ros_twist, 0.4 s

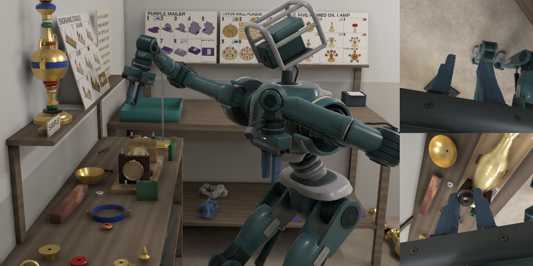R 443 -350 1043, 28 -1 -96, -95 -14 -28, 21. L 322 321 951, -1 0 -100, 0 -100 0, 32. Base. Camera 1138 1408 1420, -47 -85 -25, -88 48 1

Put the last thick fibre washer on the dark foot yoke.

right_twist: {linear: {x: -0.002, y: 0.164, z: -0.002}, angular: {x: -0.06, y: 0.29, z: 0.63}}
right_gripper: {position: 0.000}
left_twist: {linear: {x: 0.000, y: 0.000, z: 0.000}, angular: {x: 0.00, y: 0.00, z: 0.00}}
left_gripper: {position: 0.032}
cmd_vel: {linear: {x: 0.000, y: 0.000}, angular: {z: 0.000}}
